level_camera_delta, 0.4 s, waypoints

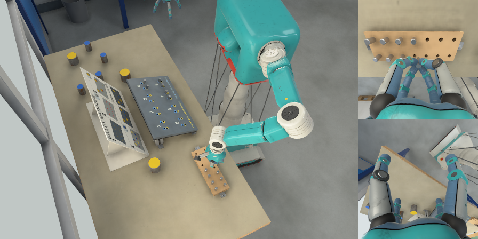R -64 1088 1428, 0 100 0, 26 0 -97, 126, tips 0 -73 123, 72 0 123, 0 72 123, -72 0 123. L 155 1231 572, -1 100 0, -94 0 35, 6, tips 0 11 123, 10 0 123, 0 -9 123, -9 0 122. Base. Camera 1303, 0 84 54, 100 0 0

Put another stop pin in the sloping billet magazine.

R500500500 L438476564497500507494t500483489i477500484m500523483r521500486 B500500500
